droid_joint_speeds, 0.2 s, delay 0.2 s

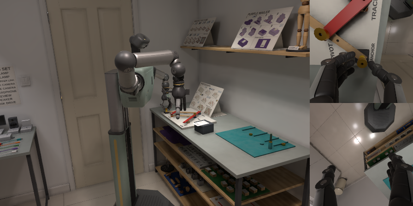R joints 163 60 -142 129 -84 33 55, 378 -346 373, 0 -1 -100, 0 100 -1, 126, tips 0 -75 145, 23 74 147, 0 74 147, -23 74 147. L joints 78 120 -110 94 -59 4 93, 119 701 74, 0 0 -100, -87 -49 0, 32, tips 0 25 145, 23 -23 146, 0 -25 147, -23 -24 147. Torso joints 790. Base. Camera 541 -1654 800, -21 94 -27, 98 21 -5

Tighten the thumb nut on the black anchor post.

[0.00, 0.00, 0.00, 0.00, 0.00, 0.00, 0.00, 0.00, 0.000, 0.000, 0.000, 0.000, 0.000, 0.000, 0.000, 0.000, 0.000, 0.000, 0.000, 0.000, 0.36, 0.07, -0.07, -0.06, -0.25, -0.14, 1.89, 0.79, 0.000, -0.021, 0.000, 0.000, 0.017, 0.000, 0.000, 0.023, 0.000, 0.000, 0.018, 0.000, 0.000, 0.000, 0.000, 0.00]
